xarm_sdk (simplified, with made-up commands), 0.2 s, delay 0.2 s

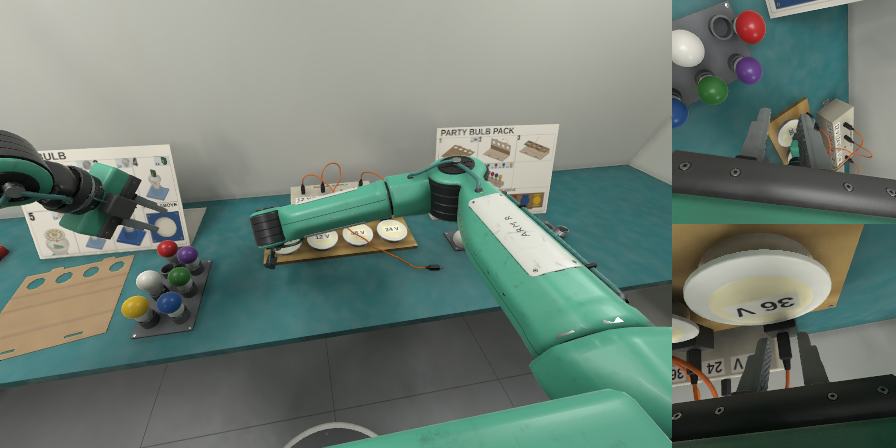R 685 59 57, 78 -5 -63, 7 100 1, 28. L 553 294 219, 49 -24 -84, 72 -43 55, 28. Base. Camera 137 -11 539, 73 -11 -68, -15 -99 0
right.set_servo_cartesian([684.5, 58.8, 56.9, 179.4, 51.1, 175.3])
right.set_gripper_position(217)
left.set_servo_cartesian([553.1, 293.6, 218.8, 146.9, -2.2, 60.9])
left.set_gripper_position(218)
base.move(0.0, 0.0, 0.0)

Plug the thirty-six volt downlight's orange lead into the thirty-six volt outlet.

right.set_servo_cartesian([674.8, 58.9, 71.6, 179.6, 52.0, 175.5])
